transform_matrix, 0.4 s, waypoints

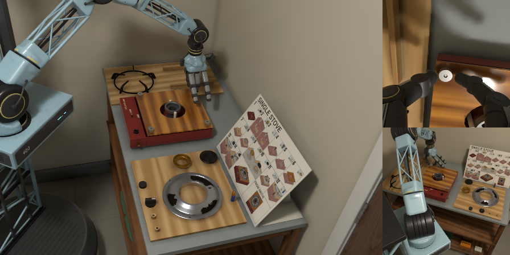R 497 680 103, 1 0 -100, 67 -74 1, 29, tips 0 -27 176, 30 125 157, 0 25 178, -30 123 158. Base. Camera 999 -851 1247, -23 72 -65, 93 37 8
matrix: 0.740 0.672 0.006 0.497 0.672 -0.740 -0.004 0.680 0.002 0.007 -1.000 0.103; gripper: 0.029; thumb: 0.000 -0.027 0.176; index: 0.030 0.125 0.157; middle: 0.000 0.025 0.178; ring: -0.030 0.123 0.158
base: 0.000 0.000 0.000

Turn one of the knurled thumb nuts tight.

matrix: 0.080 0.997 0.004 0.498 0.997 -0.080 -0.001 0.680 -0.001 0.004 -1.000 0.104; ring: -0.030 0.125 0.157
